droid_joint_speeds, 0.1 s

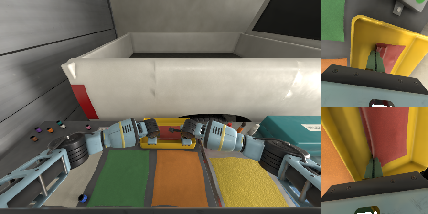R joints 70 30 -83 89 44 -71 -26, 523 -143 25, 34 0 -94, 94 1 34, 2. L joints 72 15 -86 79 43 -74 160, 528 47 27, 35 1 -94, 94 0 35, 2. Torso joints 501. Base. Head 0 40. Camera 121 0 635, 77 0 -64, 0 -100 0

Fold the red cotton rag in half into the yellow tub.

[0.00, 0.00, 0.00, 0.01, 0.00, 0.00, 0.01, 0.80, 0.01, 0.00, 0.00, 0.01, 0.00, -0.01, 0.00, 0.80, 0.000, 0.000, 0.000, 0.00, 0.00, 0.00]
